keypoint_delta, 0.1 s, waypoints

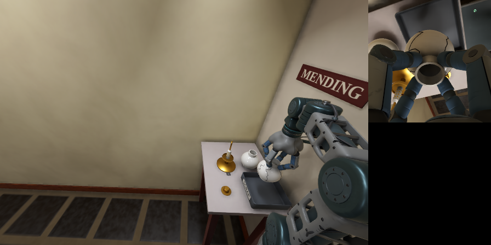R 393 469 388, 0 100 0, -90 0 -44, 37, tips 0 -28 156, 28 0 157, 0 29 157, -28 0 157. Base. Camera 691, 0 56 83, 100 0 0

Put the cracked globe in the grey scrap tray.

R508550490487500493513500507t500514494i476499488m500476488r525499487 B500500500
